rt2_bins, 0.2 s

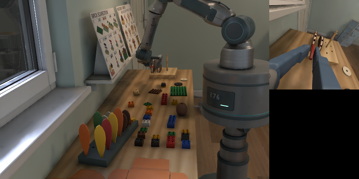R -39 -654 122, -74 -53 -42, -58 81 0, 15. Base. Camera 1299 702 569, -63 -71 -31, -74 67 -4

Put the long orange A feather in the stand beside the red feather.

0 134 135 132 128 128 128 213 128 128 128
